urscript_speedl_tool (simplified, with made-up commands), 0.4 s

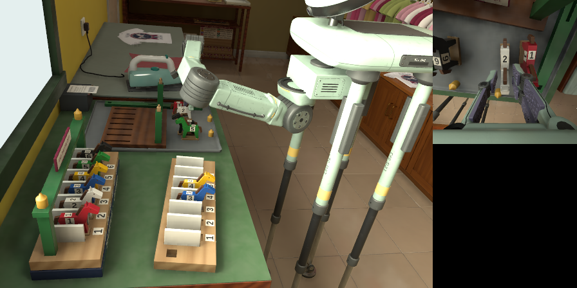R -46 608 1345, 0 100 0, -27 0 96, 30. Base. Camera 1524, 5 50 86, 99 -10 0

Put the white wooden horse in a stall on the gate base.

speedl(in_tool([0.000, 0.000, -0.001, 0.00, 0.00, 0.00]), a=5)
rq_move(241)
set_base([0.000, 0.000, 0.000])
